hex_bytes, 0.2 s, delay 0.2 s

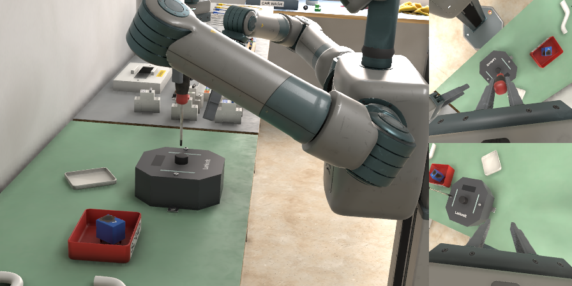R 11 537 1681, -27 91 -31, -6 31 95, 58. L -53 381 1472, 1 100 -1, -60 0 -80, 28. Base. Camera 1512, 2 34 94, 100 -5 0

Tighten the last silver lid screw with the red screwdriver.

8008008008008008008CC78969E84080980C6B9FF9800800800
